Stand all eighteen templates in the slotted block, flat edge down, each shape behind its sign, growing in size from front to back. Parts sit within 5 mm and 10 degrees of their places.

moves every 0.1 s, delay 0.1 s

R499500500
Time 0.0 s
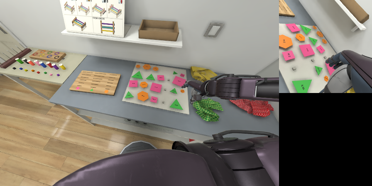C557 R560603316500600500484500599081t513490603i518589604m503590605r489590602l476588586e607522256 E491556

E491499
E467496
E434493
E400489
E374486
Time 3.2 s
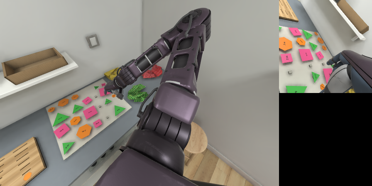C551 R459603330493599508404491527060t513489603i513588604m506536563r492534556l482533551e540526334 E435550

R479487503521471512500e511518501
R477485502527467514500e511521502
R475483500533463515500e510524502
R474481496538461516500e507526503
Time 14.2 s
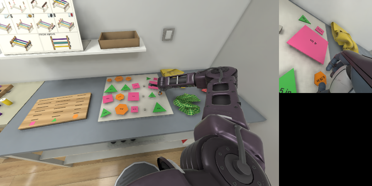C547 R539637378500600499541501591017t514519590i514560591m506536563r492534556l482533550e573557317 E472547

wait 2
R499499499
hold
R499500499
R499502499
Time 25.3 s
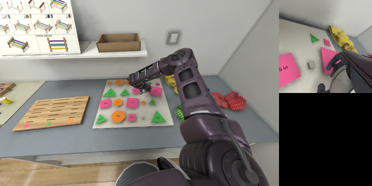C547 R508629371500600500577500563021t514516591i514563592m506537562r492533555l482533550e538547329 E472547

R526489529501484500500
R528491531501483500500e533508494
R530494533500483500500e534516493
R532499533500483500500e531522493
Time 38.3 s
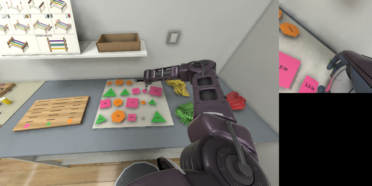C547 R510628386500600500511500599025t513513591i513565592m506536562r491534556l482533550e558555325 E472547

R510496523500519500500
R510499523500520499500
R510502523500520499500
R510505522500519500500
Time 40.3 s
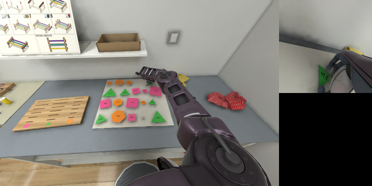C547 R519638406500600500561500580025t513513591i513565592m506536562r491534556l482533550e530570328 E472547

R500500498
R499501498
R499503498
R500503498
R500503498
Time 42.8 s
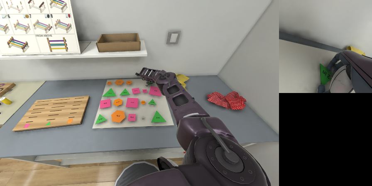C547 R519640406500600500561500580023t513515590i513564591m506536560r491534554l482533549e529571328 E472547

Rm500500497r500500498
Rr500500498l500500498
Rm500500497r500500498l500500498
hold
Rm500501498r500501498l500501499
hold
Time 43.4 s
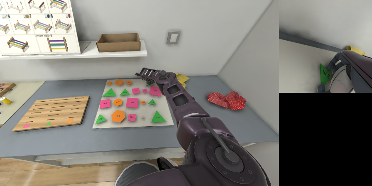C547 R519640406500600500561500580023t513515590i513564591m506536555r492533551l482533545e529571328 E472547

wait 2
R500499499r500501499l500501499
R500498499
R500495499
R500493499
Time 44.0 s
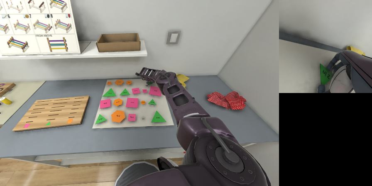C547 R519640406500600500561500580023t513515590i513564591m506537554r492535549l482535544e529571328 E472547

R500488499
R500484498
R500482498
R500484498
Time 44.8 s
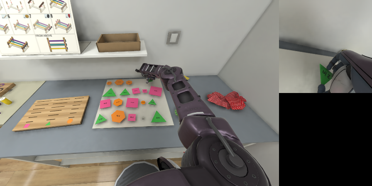C547 R519632406500600500561500580023t513515590i513564591m506537554r492535549l482535544e534565329 E472547

hold
R500497492500503500500
R499495485500507500500
R498494475500511500500
R497495466500514500500
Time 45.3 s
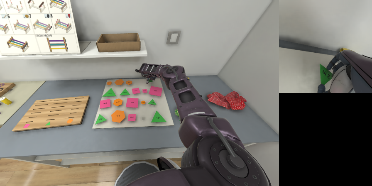C547 R519631403500600500564500577023t513515590i513564591m506537554r492535549l482535544e536563329 E472547

R496496459500517500500
R496498455500520500500e509484500
R496499454499521500500e504482500
R495499454499521500500
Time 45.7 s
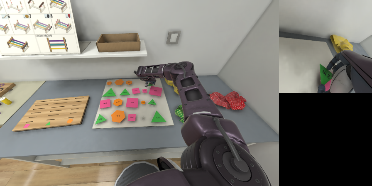C547 R518630389500600501579500561023t513515590i513564591m506537554r492535549l482535544e542558329 E472547

R495500455499521500500
R495500456499521500500e484473501
R496499457499521500500e484474500
R496498458499521500500e486478499
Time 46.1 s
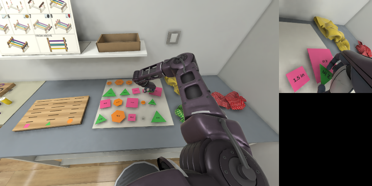C547 R516630372499600501593500537023t513515590i513564591m506537554r492535549l482535544e540549329 E472547

R496499460499522500500e487485499
R496499463499521500500e488488499
R495499465499521499500e490491499
R494499466499521499500e492493499
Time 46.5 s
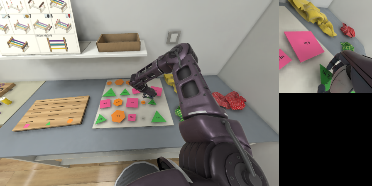C547 R515630356499600500600501509023t513515590i513564591m506537554r492535549l482535544e535542329 E472547

R494500468500521500500e495498500
R495500470500521500500t499503500i501495499e496498500
R495499473499521500500e497499500
R494499475499521500500e499500500
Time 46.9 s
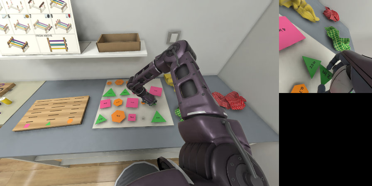C547 R513630344500600501598500480023t513515590i513564591m506537554r492535549l482535544e532540328 E472547

R494499477500520500500e503501500
R495499478500520500500e504501500
R495500481500520500500e505502500
R494500483500521501500e505501500
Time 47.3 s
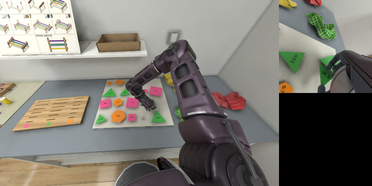C547 R511630335500600500589500454023t512515591i514563591m506537554r492535549l482535544e533540328 E472547

R494500485500521501500e506501500
R494499487499520500500e507502500
R494499488499520500500e511505500
R495499490500521500500e513506500
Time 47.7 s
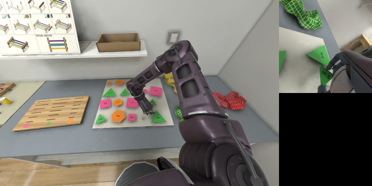C547 R509630329499600500572501430023t512515591i514563591m506537554r492535549l482535544e535541328 E472547

R495500491500521500500
R494500492500520500500t501504499
R493500494500520500500
R494499495500520500500
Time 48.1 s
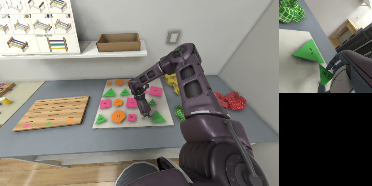C547 R507630326500600500549500413023t513515591i514563591m506537554r492535549l482535544e538543328 E472547

R494499496500520500500
R494500496500520500500e515509499
R494502497500519500500e516512499
R495504498500516501500e514513499
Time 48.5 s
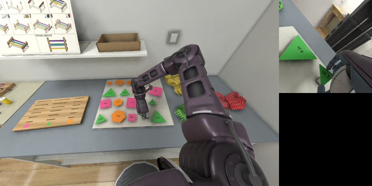C547 R504630324500600500523500403023t513515591i514563591m506537554r492535549l482535544e543544328 E472547

R496505499500512501500e510510499
R498506498500508500500e504508500
R499503499500504500500
R499501499
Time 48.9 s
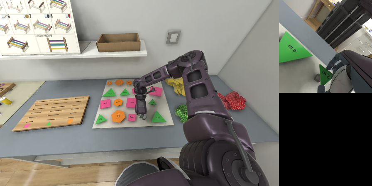C547 R503632324500600500505500400023t513515591i514563591m506537554r492535549l482535544e547548328 E472547

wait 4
R500500499
hold
hold
R500505499
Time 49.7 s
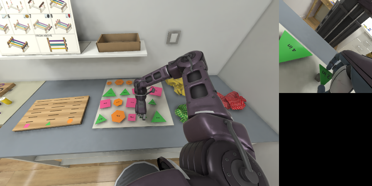C547 R503632324499600500504500400023t513515591i514563591m506537554r492535549l482535544e547548328 E472547

R500509498500500499500e499510501
R500510498e502511500
R500507499e502509500
R500505500e501506500
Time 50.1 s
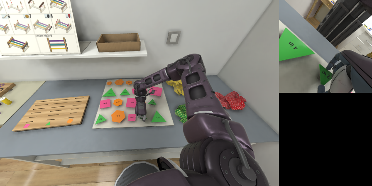C547 R503635324500600500504500400023t513515591i514563591m506537554r492535549l482535544e547551328 E472547

hold
R499501499
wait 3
Rt500502499i500498499
R500499499t499500500i500499500
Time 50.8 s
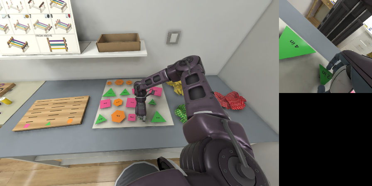C547 R503637324500600500504500400023t513515591i514563591m506537554r492535549l482535544e547553328 E472547

Rt499498500i500502500
Rt500496500i500504500
R500499499t499497500m500500501r500500501l500500501
R499498499t500498500m500499504r500499504l500500502
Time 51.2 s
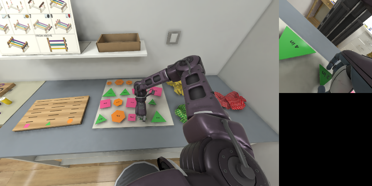C547 R503637324500600500504500400026t513513591i514565591m506537554r492535549l482535544e547553328 E472547

R499495499i499501500m500500505l500498504
R499491499m500500505r500500503
R500485499m500500504r500500502l500500502
R500480499r500500502l501500501
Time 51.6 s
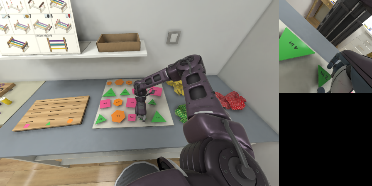C547 R503635324500600500504500400028t513511591i513567591m506537559r492534552l482533547e547552328 E472547

R500485498m500500502l501500501
Rr500500502l500500501
R500499499l500500501
Rl500500501
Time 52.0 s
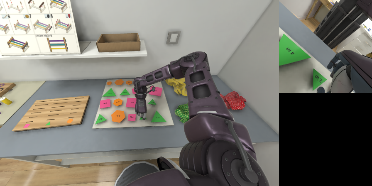C547 R503630324500600500504500400028t513511591i513567591m506537562r492534554l482533549e549549327 E472547

hold
Ri500501502m500500501
Rt501497506i501506508m499500510
Rt503490512i502514513m498508527
Rt502483512i505518510m499532539
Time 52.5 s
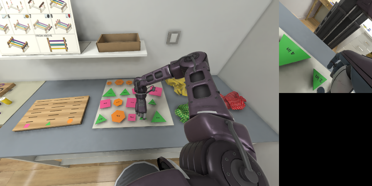C547 R503630324500600500504500400030t513510592i513569594m505536565r492534555l482533550e549549327 E472547

Rt500483507i505512505m500551532
Rt500489501i505504501m501540516
Rt498495500i503503500m502524502
Rt498497499m501510499
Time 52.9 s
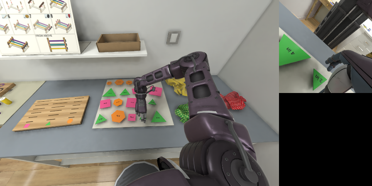C547 R503630324500600500504500400079t514492604i518587605m504580606r492534555l482533550e549549327 E472547

hold
hold
R499499501501497500500t500507501i500494501m500494500
R499498503501493500500t500517501i500485501m500487500
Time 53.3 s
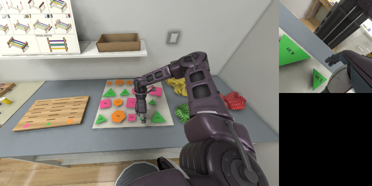C547 R503630324500600500504500400081t512489603i520589604m505589605r492534555l482533550e549549327 E472547

R500497506502489500500t500516501i500486501m500487500
R500496508503486500500t500513500i500488500m500488500
R500495511503483501500t500513500i500489500m500488500
R501495512503480501500t500514500i500489500m500488500
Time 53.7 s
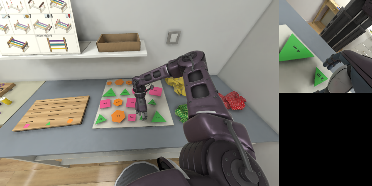C547 R503629326500600502517502402056t513506604i520574605m505575605r492534555l482533550e547548328 E472547

R501495512503479501500t500514500i500488500m500488500
R501495512504480501500t500510500i500488500m500488500
R501495512504480501500t500501500i500498500m500499500e488490501
R501495512503480501500t501506498i500496499m500497499r500500498l500500499e488487500
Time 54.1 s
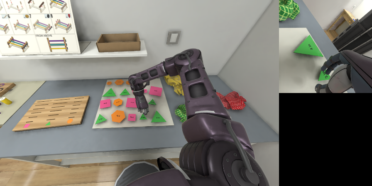C547 R504627331497600506543507410026t512521605i520560606m505561605r492534555l482533550e543547328 E472547

R501495513503479502500t500499500i500498500m500499500r500499500l500500501e489488500
R501495513503479502500t500504499i500495499m500496499r500500499l500500499e493489499
R501495513503480502500t500504499i500496499m500496499r500500498l500500498e494490499
R501496512502480502500t500499500i500499500m500500501r500500501l501500500
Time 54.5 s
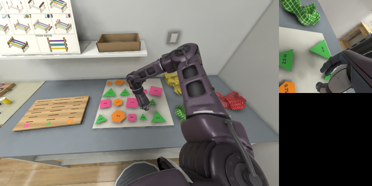C547 R504625337492599508567511426021t513523604i520556605m505558605r492534555l482533550e539542328 E472547

R501497512502480502500t500503500i500499500m500499500r499500500l501500500
R501497512502480502500t500498501i500502501m500501501r500500502l500500502
R501498513502480503500t500504499i500498499m500498499r500500499l500500499
R502499513502479503500t500499500i500499500m500499500r500500501l500500501
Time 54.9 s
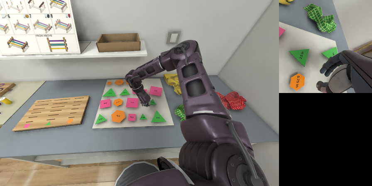C547 R504624342487599508584515448017t513526604i520554605m505556605r491534555l482533549e538540328 E472547

R502499513502480503500t500504499i500497499m500497499r500500499l500500499
R501499513502480503500t500499501i500501501m500500501r500500501l500500501
R501499513501480503500t500504500i500499500m500499500r500500499l500500499
R501499513501480503500t500496501i500502501m500500501r500500501l500500501
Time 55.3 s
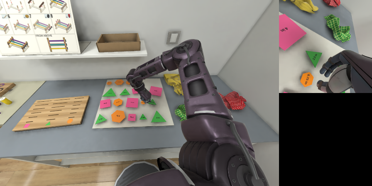C547 R505624348481598506594520474013t513527603i520553605m505554604r492534555l482533549e540539328 E472547

R501499513501480503500e505498499
R501499513500480503500e506496498
R501499513500480504500
R501498513500480504500
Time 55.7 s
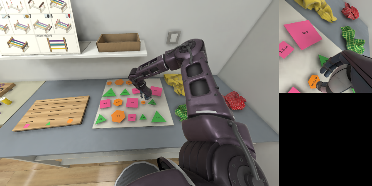C547 R505624354476597500597524501017t513524604i520554605m505555605r492534555l482533550e542539327 E472547

R501499513500480503500
R501499513500480503500
R501499513499479503500
R500499513499479503500
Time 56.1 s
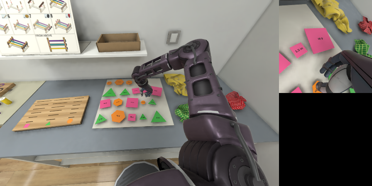C547 R506623359472596492592529528018t513524604i520554605m505555605r492534556l482533550e545539327 E472547

R501499514499480503500
R500499514499480503500e511509499
R501500514499480503500e511510499
R501501513498480503500e508511500
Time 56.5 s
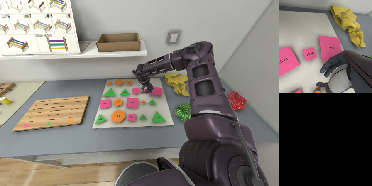C547 R506623365472594482579533551018t513524604i520554605m505555605r492534556l482533550e549541326 E472547

R500501513498480502500e507513500
R500502513498479502500
R500503514498479502500
R500503514498480502500
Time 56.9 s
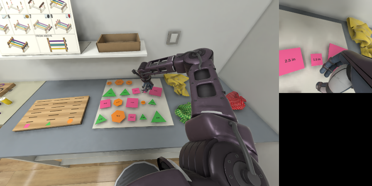C547 R506624370476593472561537570018t513524604i520554605m505555605r492534556l482533550e551546327 E472547

R500503514498480502500
R500503513497480502500
R500504513497479502500
R499504513497479501500
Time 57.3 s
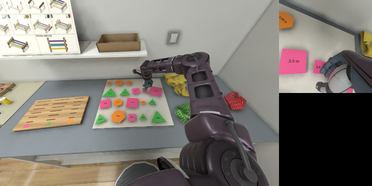C547 R507626376483591462538542583018t513524604i520554605m505555605r492534556l482533550e550550327 E472547

R499503513498479501500
R499504513498480501500
R500505512498481500500
R500507510498484500500
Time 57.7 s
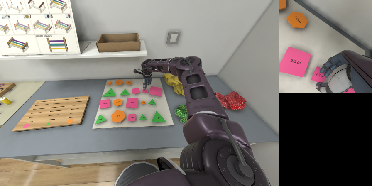C547 R507627381493589455513546588018t513524604i520554605m505555605r492534556l482533550e545554328 E472547

R499506506498488500500
R499505504499492500500
R500503501
hold
